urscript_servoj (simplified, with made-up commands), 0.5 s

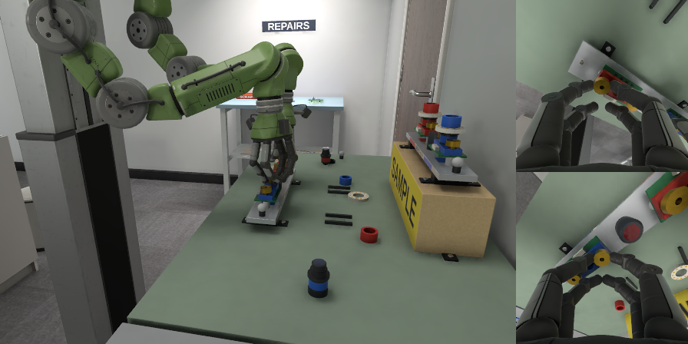R joints -24 -4 23 90 123 135 101, 453 -63 86, 10 -8 -99, 64 77 0, 18, tips 18 -17 147, 18 18 146, -18 7 143, -18 -7 143. L joints -12 -21 55 68 134 135 -95, 425 107 85, -8 -5 -100, 54 -84 0, 19, tips 19 17 147, 18 -18 147, -18 -13 145, -18 13 145. Torso joints 817. Base. Camera 589 -826 366, -22 92 -33, 97 22 -2
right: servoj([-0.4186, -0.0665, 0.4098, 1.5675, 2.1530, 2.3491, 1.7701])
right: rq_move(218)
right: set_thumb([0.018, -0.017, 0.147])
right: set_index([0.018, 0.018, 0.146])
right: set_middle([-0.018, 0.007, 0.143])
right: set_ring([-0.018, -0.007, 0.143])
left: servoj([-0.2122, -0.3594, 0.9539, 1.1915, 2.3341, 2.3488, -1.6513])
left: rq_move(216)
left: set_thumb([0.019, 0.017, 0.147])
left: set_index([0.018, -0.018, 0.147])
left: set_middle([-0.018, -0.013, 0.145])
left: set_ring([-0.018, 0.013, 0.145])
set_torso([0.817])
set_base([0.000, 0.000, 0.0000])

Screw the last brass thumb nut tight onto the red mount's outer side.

right: servoj([-0.4138, 0.0226, 0.3244, 1.5614, 1.9560, 2.6211, 2.7130])
right: rq_move(246)
right: set_thumb([0.018, -0.015, 0.146])
right: set_index([0.018, 0.017, 0.145])
right: set_middle([-0.018, 0.013, 0.146])
right: set_ring([-0.018, -0.013, 0.146])
left: servoj([-0.2155, -0.4905, 1.1235, 1.1088, 2.3481, 2.1998, -2.7254])
left: rq_move(248)
left: set_thumb([0.019, 0.013, 0.146])
left: set_index([0.018, -0.013, 0.145])
left: set_middle([-0.018, -0.011, 0.145])
left: set_ring([-0.018, 0.011, 0.144])
set_base([0.000, 0.000, 0.0001])
